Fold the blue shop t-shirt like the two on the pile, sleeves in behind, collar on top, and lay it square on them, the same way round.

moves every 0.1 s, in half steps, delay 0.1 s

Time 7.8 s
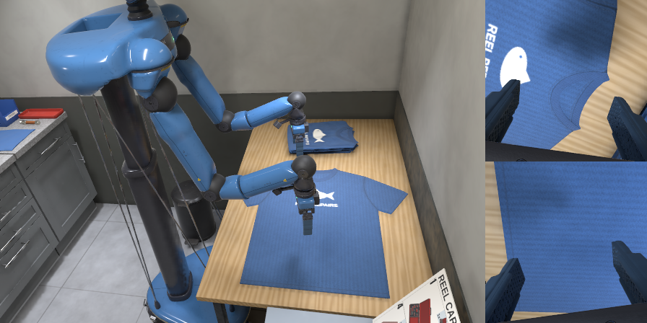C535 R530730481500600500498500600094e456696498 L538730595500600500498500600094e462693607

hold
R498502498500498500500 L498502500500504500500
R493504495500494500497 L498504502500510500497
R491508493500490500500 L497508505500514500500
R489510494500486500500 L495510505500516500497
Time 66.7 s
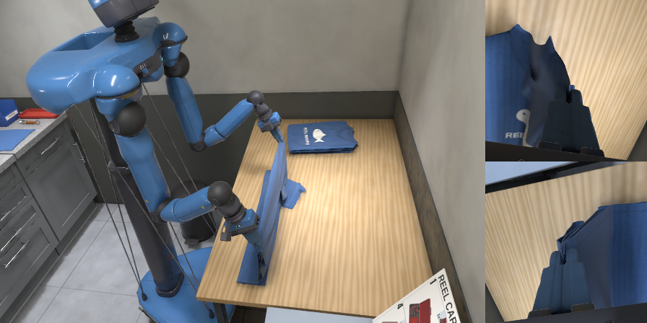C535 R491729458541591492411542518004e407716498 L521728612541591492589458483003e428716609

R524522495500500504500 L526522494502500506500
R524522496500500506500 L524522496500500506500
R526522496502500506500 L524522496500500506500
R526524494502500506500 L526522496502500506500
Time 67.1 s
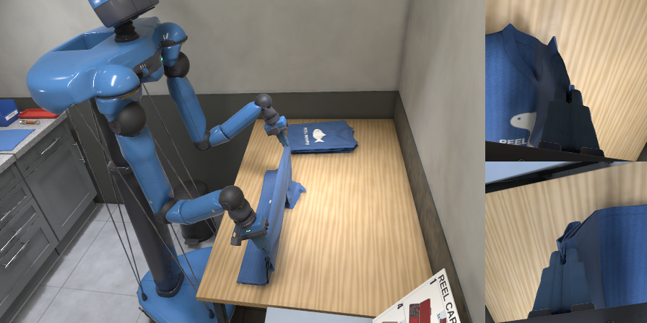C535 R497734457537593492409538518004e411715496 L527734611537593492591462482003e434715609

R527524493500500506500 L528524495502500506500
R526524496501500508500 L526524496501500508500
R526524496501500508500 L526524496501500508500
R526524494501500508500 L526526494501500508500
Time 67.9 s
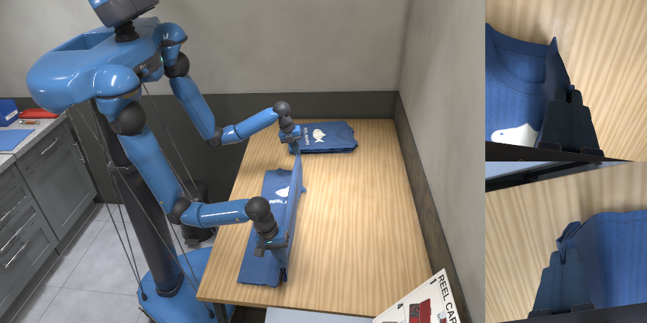C535 R509746455526597495405526519004e424712491 L539746608526597495595474481003e447712609

R524526495501500508500 L524524495501500508500
R524526495501500508500 L522526495501500508500
R524524495501500508500 L524526496503500507500
R522524495501500508500 L524524496503500507500
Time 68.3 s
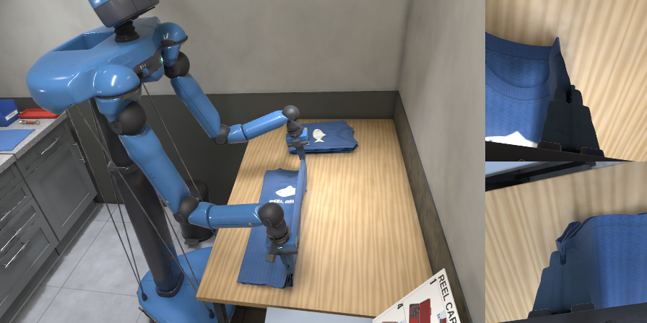C535 R515752454519598496404520519004e431710488 L545752607519598496596480481003e454710608

R522526495501500508500 L522524495501500508500
R524524496501500508500 L522524495501500508500
R523522497501500508500 L523524497501500508500
R522522495503500507500 L522522495501500508500
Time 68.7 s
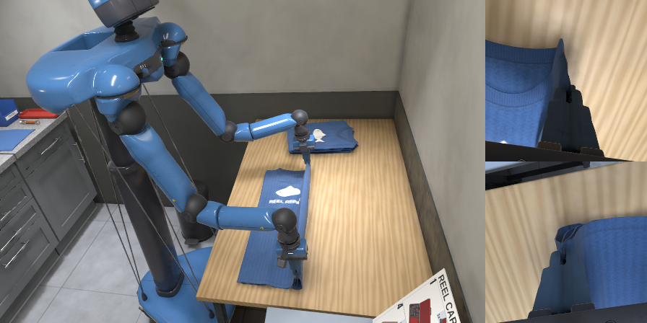C535 R520757453513599497403513519004e438706486 L550757606513599497597487481003e462706608

R521522493502500506500 L522520495502500506500
R519520494500500506500 L520520496502500506500
R520518496500500506500 L520518496502498506500
R520516496 L521518498500498504500
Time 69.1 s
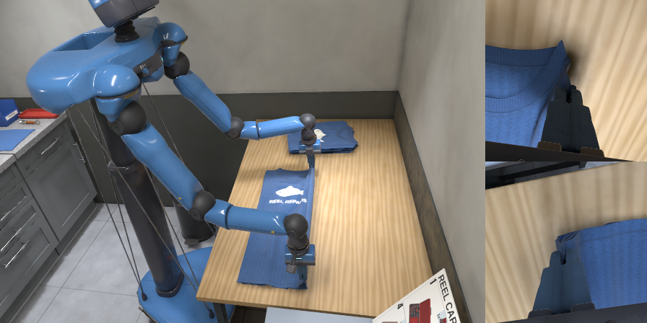C535 R525762451507600498402508519004e445702483 L555762605508600499598492481003e470702607

R520516496500500504500 L521518498500500504500
R518516497 L518514497502500504500
R518514497502500504500 L518512497502500504500
R516512498502500504500 L516512498502500504500
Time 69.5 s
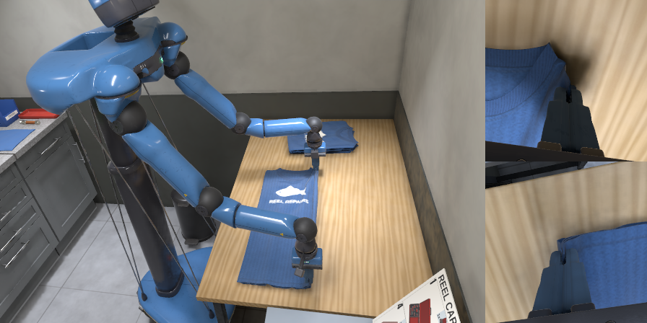C535 R529766451504600499402505519004e452697481 L559766604504600499598496481003e477697607

R516510498 L514512497
R514512497501500502500 L514512497501500502500
R512510497501500502500 L514510497
R512508497499500503500 L512508497501500502500
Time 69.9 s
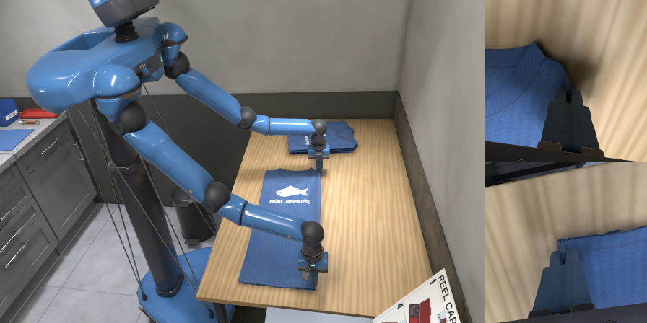C535 R533769450502600500402502519004e459691479 L563769603502600500598498481003e483691606

R510506498499500503500 L510506498501500502500
R509506496501500502500 L508504499499500503500
R507504497 L506504500
R504500498 L504502500501500502500
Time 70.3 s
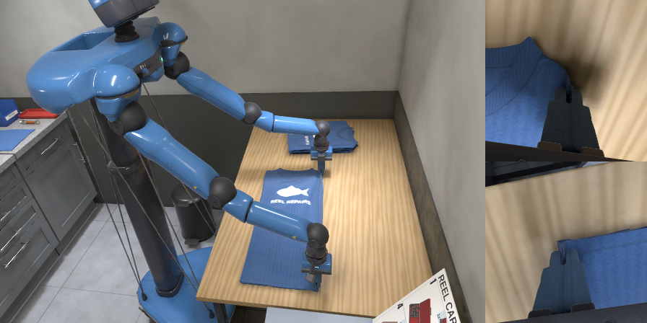C535 R535771449500600500402501519004e464685477 L565771603500600500598500481003e489686606

R500500500
hold
hold
R500498500501500502500
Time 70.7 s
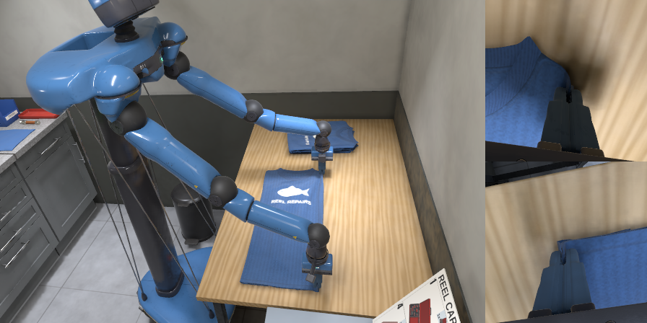C535 R535771449501600500402501519004e465684477 L565771603500600500598500481003e491683606

L500500500
hold
hold
hold
R498500501
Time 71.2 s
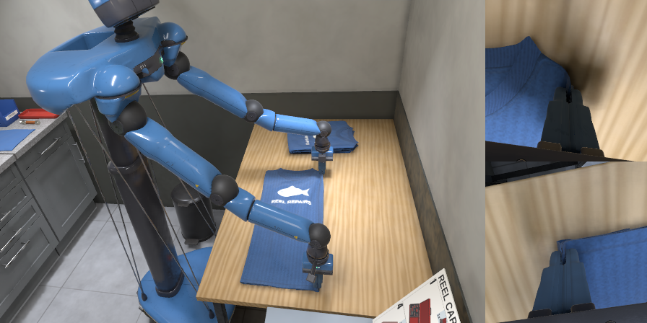C535 R535771449500600500402500519004e466682476 L566771603500600500598500481003e491683606

hold
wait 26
R502498499500500500510 L502498499500500500510
R506498498500500500516 L504498498500500500517
R506498498 L506498500
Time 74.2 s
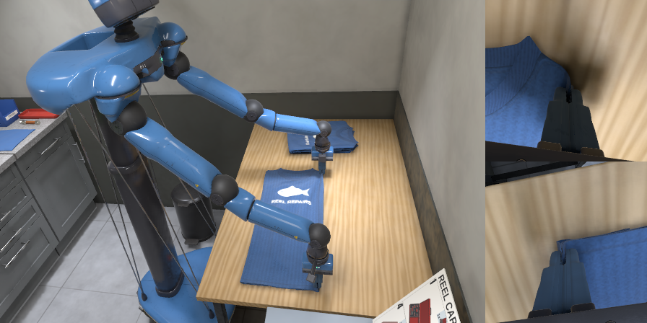C535 R535771450500600500402500519004e466682476 L566771603500600500598500481003e492683606

R506496498500500500524 L506496500500500500525
R506492500 L508492499
R508488499500500500511 L506490498500500500511
R506484500 L506484498
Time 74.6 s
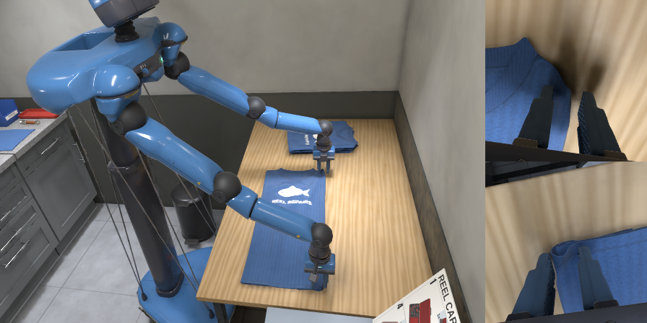C535 R537770449500600500402500519031e469679475 L568770603500600500598500481030e494679605

R504480498 L506478500
R504474498 L504474500
R504472500 L502472499500500500503
R503480507500496500500 L496480495500496500500
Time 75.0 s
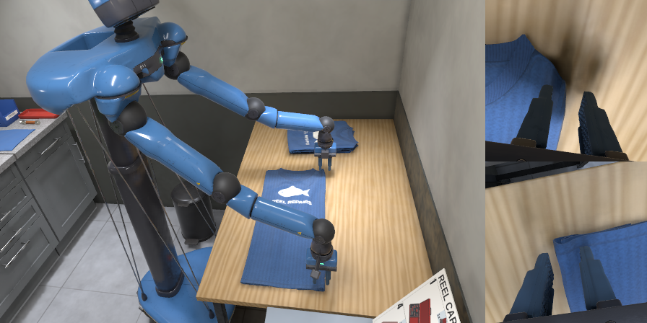C535 R538765449500600500402500519031e468680476 L569765602500600500598500481033e493680605

R501490513500490500504 L489490489500490500500
R502494514500488500500 L484494487500488500500
R501494519500486500505 L481492486500486500500
R501494523500484500500 L476492484500486500500
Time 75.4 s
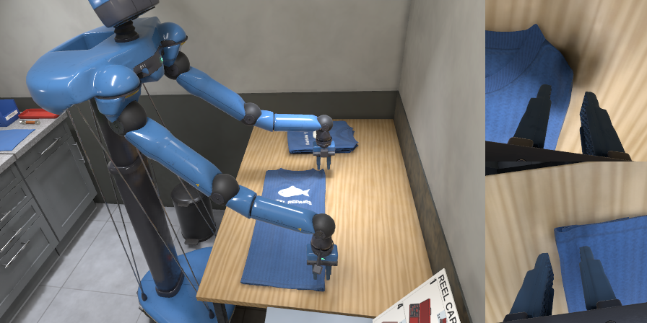C535 R539763451500600500401500512031e467682477 L566762600500600500599500488033e489686604

R502492525500484500500 L475492480500484500504
R504490526500484500500 L472490479500482500500
R503490529500482500503 L471488477500482500505
R503490533500480500500 L468488474501482502500
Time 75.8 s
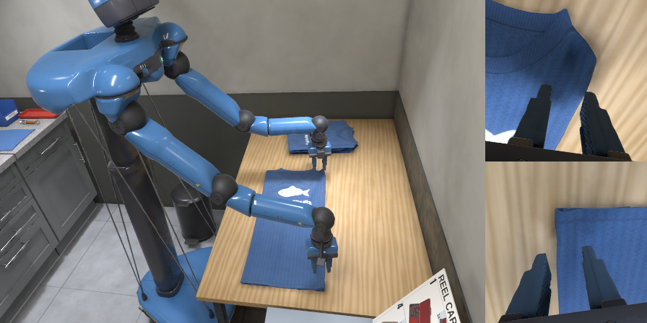C535 R540761457500600500400500499039e465685481 L560760596501600500600499501035e482693603

R504490535500480500500 L465488473501480502500
R504488537500480500500 L463488472498480501500
R503490538500478500504 L462488470498478501504
R503490540500478500500 L460488467500478500500
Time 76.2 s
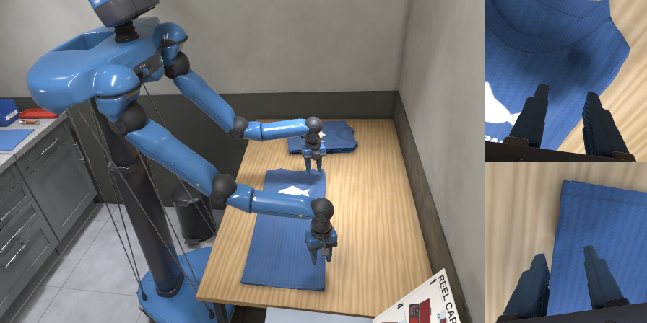C535 R541759465500600500401500483043e464687485 L553758590500600500599500517042e474698601

R505488543500478500500 L458488466500478500500
R506490545500476500500 L457490464500476500500
R503492544500476500504 L457492464501476502504
R504492546502474499500 L454492463501476502500
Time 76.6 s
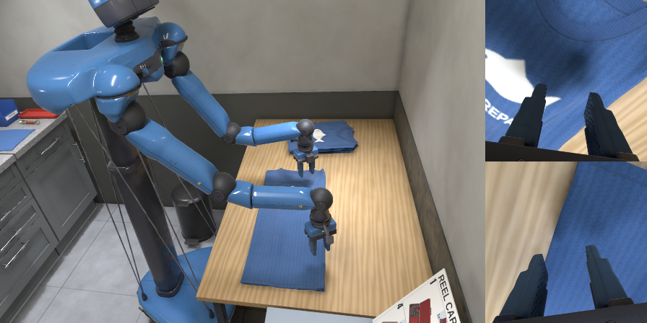C535 R542757475500600499406500466047e464689489 L543755582500600500594499535046e466704599

R505492548502474499500 L454492463498474501500
R505494550500476500500 L454494461498474501500
R505496548500476500504 L454496461500474500504
R505498548500474500500 L454500461500474500500
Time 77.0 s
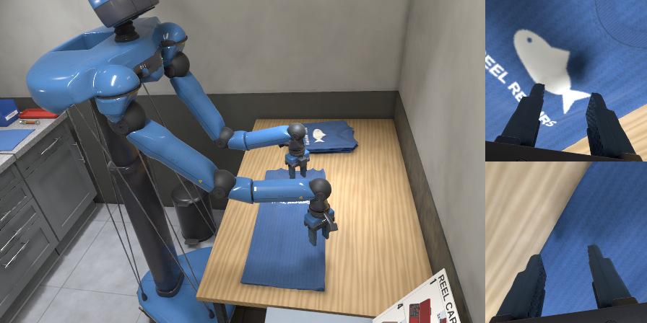C535 R543755486500600500415500448051e463690494 L533754573500600500585500552050e459707597

R505500548500474500500 L453502459500474500503
R505500548500474500500 L455502458500476500500
R505502548500474500504 L455504460498476501500
R505504548500476500500 L455506460499474503500
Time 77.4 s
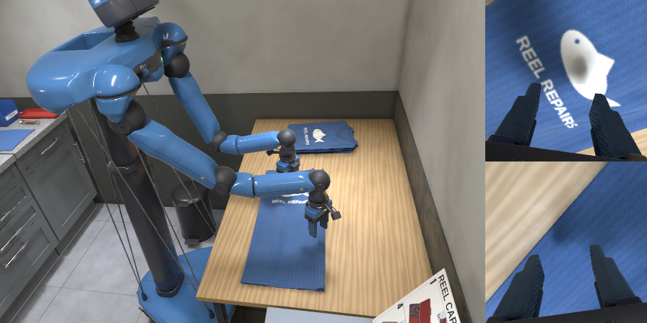C535 R544755496500600500427500432055e464690499 L523754564501600500573499568053e451710595

R505504548500476500500 L456508462501474502504
R504506546502476499500 L458506461500476500500
R502508542502476499504 L459508463498478501500
R502506542500478500500 L461510464498478501500
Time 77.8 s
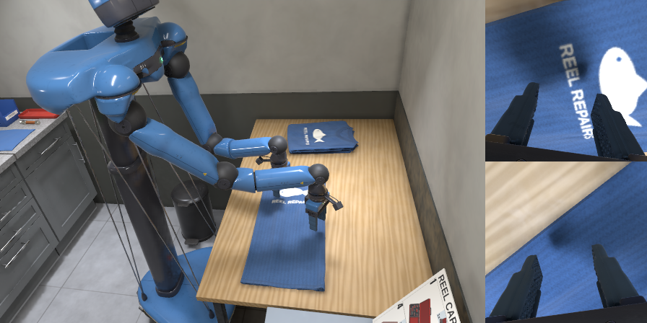C535 R545757507500600500441500419059e465689504 L513756555500600500559500581057e446712594

R503506540500478500500 L464508465500478500503
R503508538500478500500 L465508467500478500500
R504508535500480500503 L466510469500480500500
R503506533500482500500 L469510472500482500500
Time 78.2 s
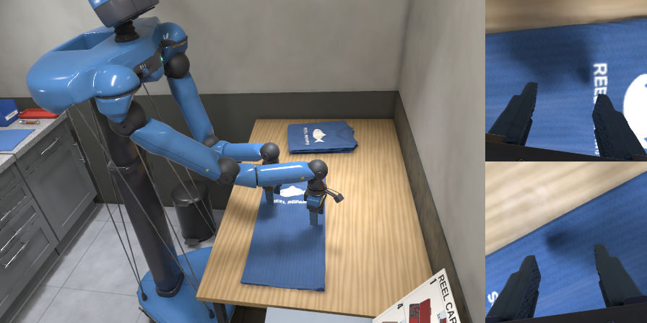C535 R545759516500600500456500410062e467687508 L505758548500600500544500590060e441713593

R502506532500482500500 L471508473498482501503
R501506530500482500500 L475508476498482501500
R502506525500484500503 L476506478500484500500
R503504523502486499500 L477506481500486500500
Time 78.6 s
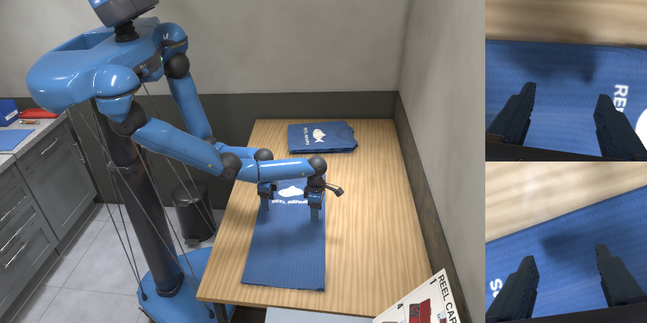C535 R546760522500600500469499405065e469684511 L499760542500600500531500595063e439713593

R502504521502486499500 L482506483500486500500
R501504517500488500500 L485504485500488500500
R501502513500490500500 L488502487500490500503
R499500507500494500500 L492502492498494501500
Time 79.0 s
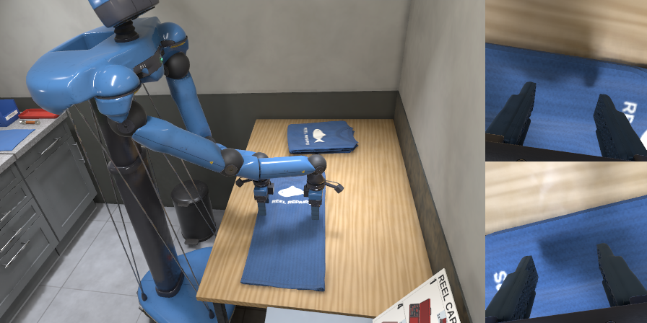C535 R546761527500600500478500402065e470682514 L495761538500600500521500598063e437713592

R499500503
L500498500500500500500
hold
hold
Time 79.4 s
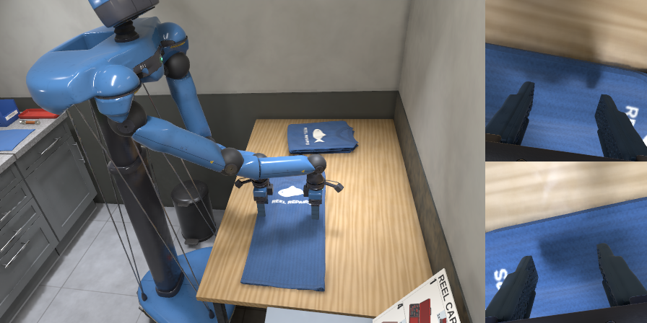C535 R546761527500600500480500402065e470682514 L494761538500600500519500598066e437713592

hold
R500504500e500506500 L500504500
R500516500e500518500 L500518500e500518500
R500532500e500532500 L498532501e500532500
R500538500e500540500 L500538500e500540500
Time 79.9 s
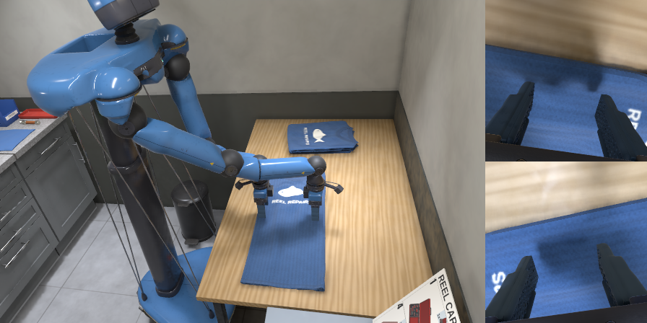C535 R546764527500600500480500402065e470684514 L494764537500600500520500598066e437715592

R500532500e498538501 L500532500e500536500
R500518500e500522500 L500518500e500520500
hold
hold
